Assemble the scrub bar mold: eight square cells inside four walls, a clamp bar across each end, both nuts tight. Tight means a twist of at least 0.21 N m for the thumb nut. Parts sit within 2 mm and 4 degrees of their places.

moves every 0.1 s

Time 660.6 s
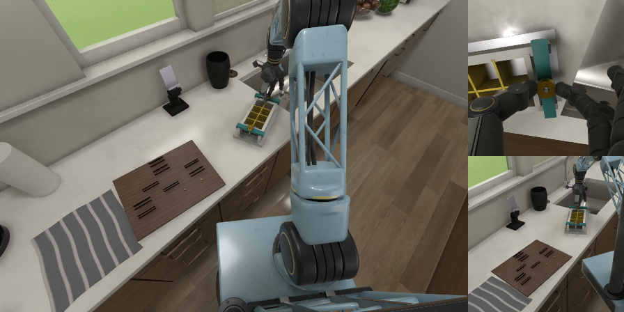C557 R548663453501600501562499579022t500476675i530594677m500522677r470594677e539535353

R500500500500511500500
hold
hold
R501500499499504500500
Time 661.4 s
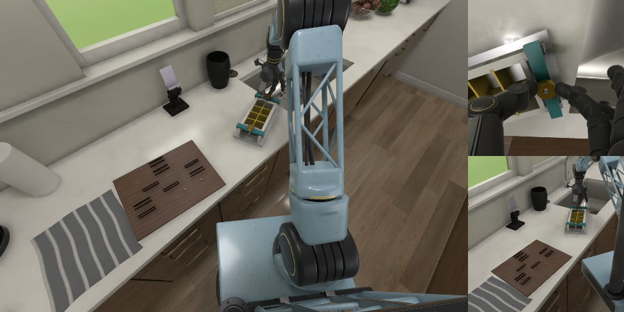C557 R548663453501600501573499569022t500477675i530594677m500522677r470594677e537536353

R500500500500500500500
hold
hold
hold
R500500500
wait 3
Rt500526489m500460479
R501500498500498500500t500513495m500479492
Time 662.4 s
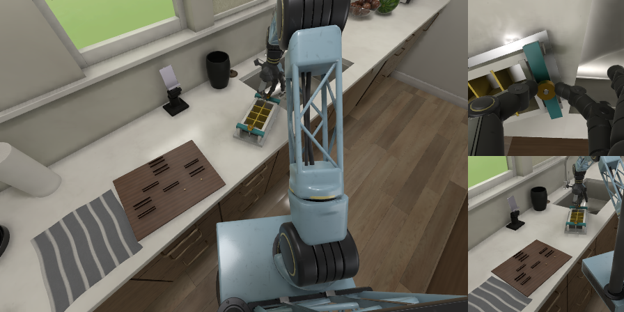C557 R547663454501600501573498569021t500477675i530594677m500522677r470594677e537536353

R502500498499495501500t500499500m500499500
R502499498499488501500m500501500
R502500498500479500500t500499500
R501500499500466500500
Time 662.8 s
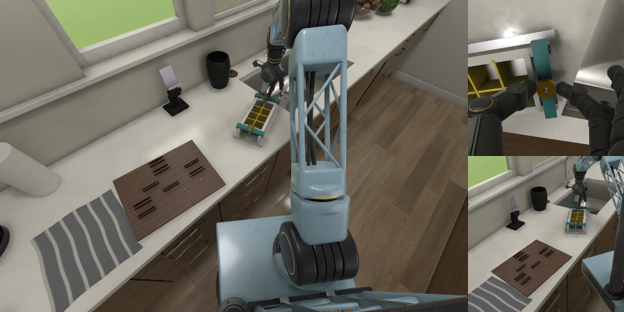C557 R548663453501600501556499583027t500474675i530594677m500524678r470594677e539535353

R501499500500456500500t500499500m500500499
R500499500500451500500t500497500m500502500
R500499500501453500500t500497499
R500499500500469500500t500497499m500502500
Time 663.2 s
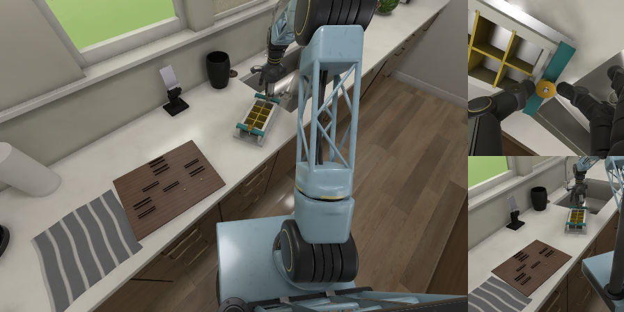C557 R548663453500600501494499600031t500472675i530594677m500526678r470594677e547535353

Rt500498500i500511494m500502500r500511494
R500500500500498500500i500519489r500517491
Rt500499501i500523486r500517490
Ri500519487r500516489
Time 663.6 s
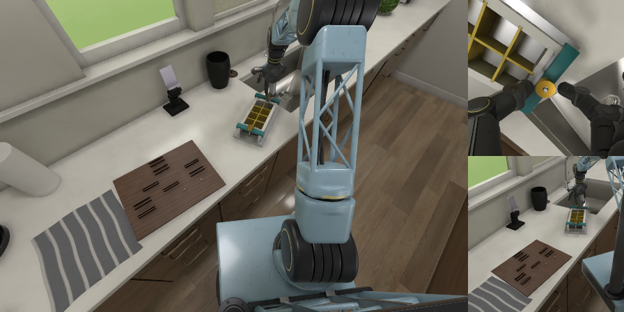C557 R548663453500600501489499599034t500470675i530614665m500527678r470610668e548535353

Rt500502501i500515489m500497501r500516488
R500500499500501500500t500506500m500494500
Rt500509500m500490500
R500500499500501500500t500505500m500495500
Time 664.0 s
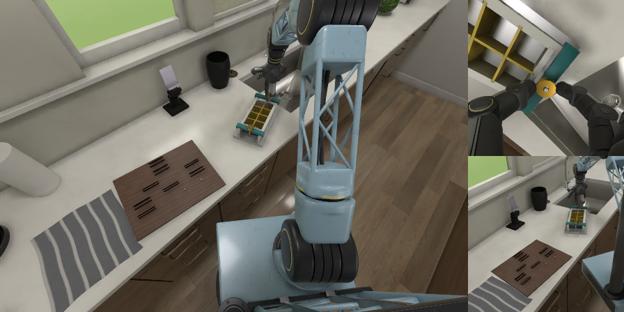C557 R548663453500600501490499600026t500474676i530625656m500523679r470625657e548535353

Rt500500499m500498499
R500500500500501500500t500510496i500497502m500482493r500498502
R500500500500502500500t500520491i500494505m500467484r500494505
R500500500500504500500t500528488i500492507m500457477r500491508
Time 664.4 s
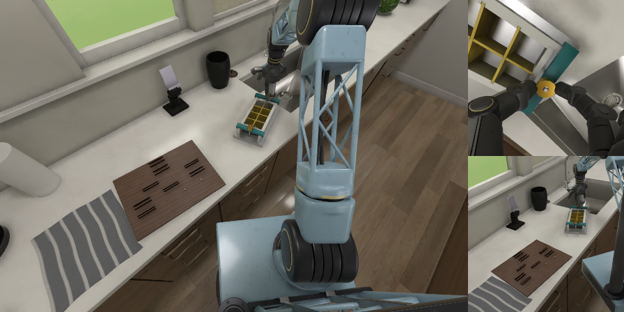C557 R548663453500600501492499600023t500476675i530621660m500522678r470621660e548535353

Ri500492506r500491507
R500499499500502500500t500527488i500492506r500492506
Ri500492506r500492506
Ri500492505r500492505
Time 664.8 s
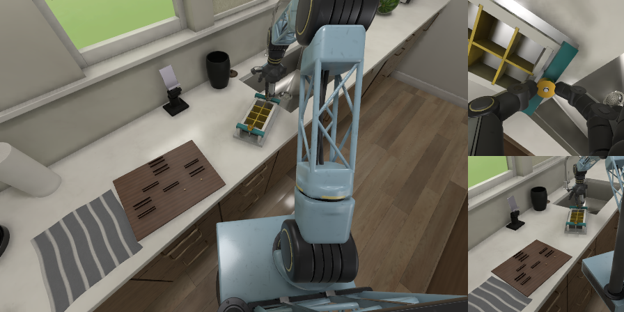C557 R548663453500600501495499600022t500476675i530612667m500522677r470612668e548535353

Ri500492505r500492505
R500499500500501500500i500492505r500495503
R500499500500507500500i500492505r500494503
R500499500500512500500
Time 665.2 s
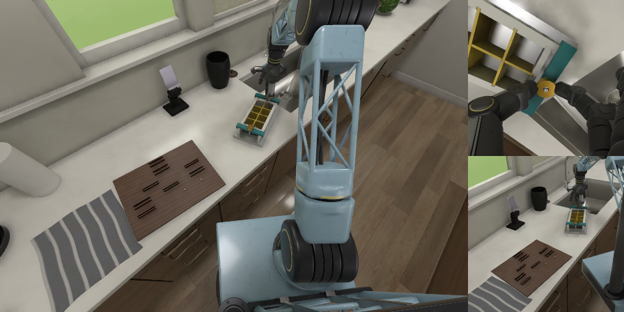C557 R548663453500600501501499600022t500476675i530602673m500521677r470603672e547535353

R500499500499510500500r500495503
Rr500495502
R500499500500501500500
hold
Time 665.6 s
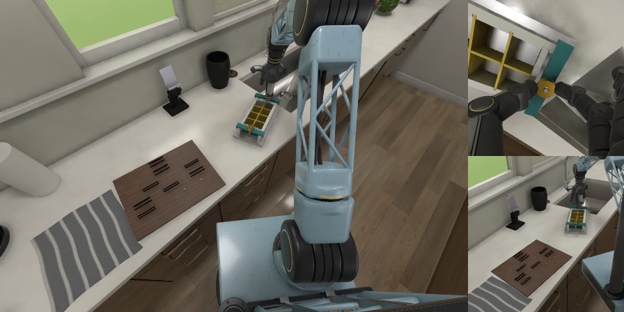C557 R548663453500600501506499600022t500476675i530600675m500521677r470597675e546535353

Rr500497501
Rt500514495m500477491r500499501
Rt500501500m500499500r500501500
Rt500499500m500501500
hold
Rt500500499
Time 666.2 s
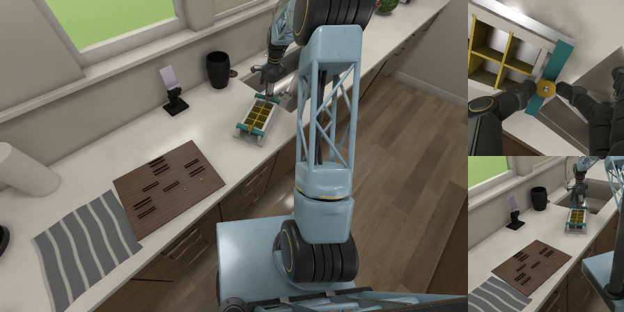C557 R548663453500600501507499600027t500474675i530600675m500524678r470597675e546535353

Rt500499499m500500499
Rt500496500m500503500
Rt500496500m500504500
Rm500503500
Rt500499500i500512492m500502500r500513492
Rt500499500i500515491m500501500r500517490
Ri500515490m500501500r500522486
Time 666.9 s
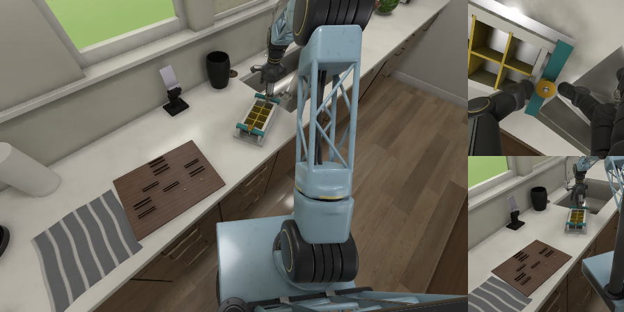C557 R548663453500600501507499600034t500470675i530608670m500528678r470607670e546535353

Ri500514490r500516489
R500499499i500510492r500510492
R500495499t500499501i500511491r500505495
R500488500i500505496
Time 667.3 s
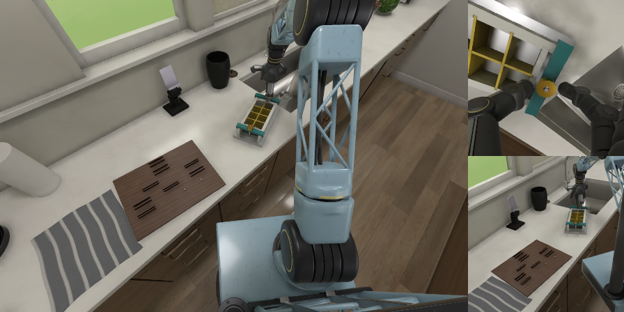C557 R548662453500600501507499600036t500469675i530622660m500528678r470621660e546534352

R500478500i500503497r500504496
R500471500i500501499r500505496
R500474500
R500482500r500505496
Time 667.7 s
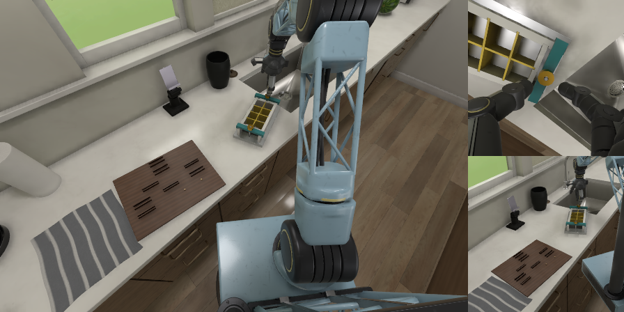C557 R548652453500600501507499600036t500469676i530624657m500528678r470623659e546531349

R500492500r500502498
hold
hold
Rr500502498
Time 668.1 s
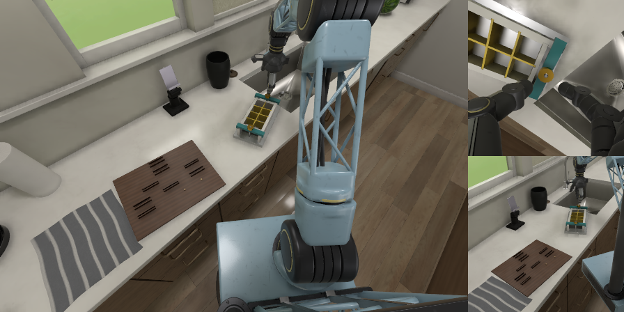C557 R548650453500600501507499600036t500469676i530625657m500528678r470623659e546530348

hold
R499500498t500497500m500504500r500503497
R497500496500499500500t500493500m500508500
R489500487500498500500t500490500m500511500
R478500476500495500500t500488500m500512500
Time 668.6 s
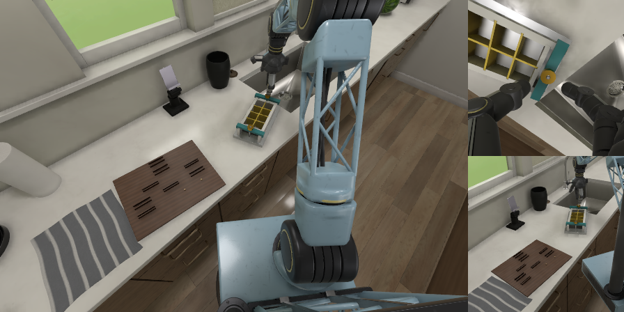C557 R546651451500600501506499600048t500464676i530625657m500535678r470622659e546529347

R466499463500493500500t500488500m500512500
R457499454500491500500t500488500m500511500
R454499449499491500500t500490500m500509500
R452499448499490500500
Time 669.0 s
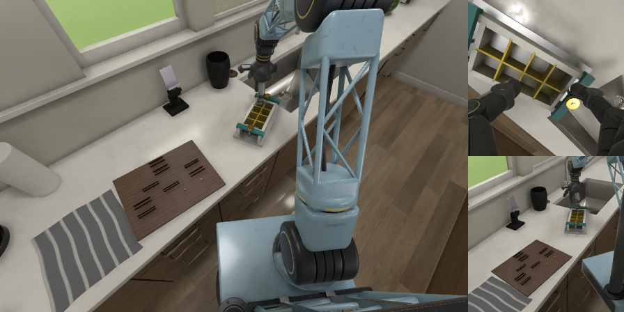C557 R530650434500600501494499600074t500451676i530625657m500548678r470622659e540520336

R452500448499490500500
R452500448499490500500
R453500448499490500500
R452500448499490500500
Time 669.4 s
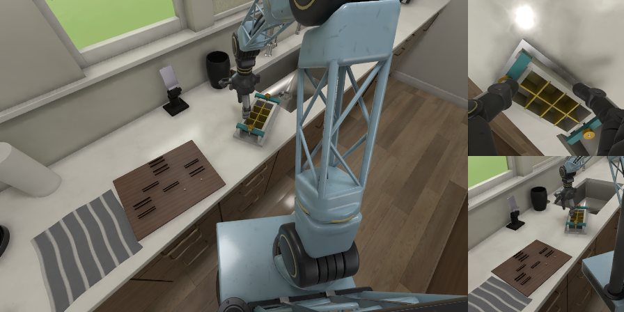C557 R510650413500600501480499598079t500448676i530625657m500550678r470622659e535512323

R453500448499490500500
R452499448499490500500
R453499448499490500500
R452500448499490501500
